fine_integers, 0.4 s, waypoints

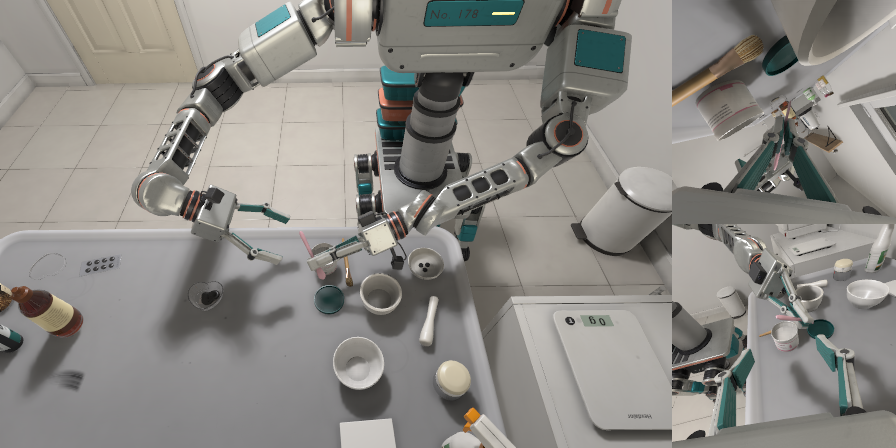R 541 -441 106, 7 86 -51, 100 -8 0, 100. L 593 -358 83, 30 -91 -28, 71 1 70, 3. Camera 1015 -304 790, -60 -1 -80, 0 100 -1
54130,-44051,10640,-16669,-15370,-9536,9965,59282,-35801,8332,16100,9451,-3026,298

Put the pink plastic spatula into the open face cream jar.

54456,-41104,8026,-16670,-15370,-9534,8565,53868,-35303,8550,15324,11367,-6544,0
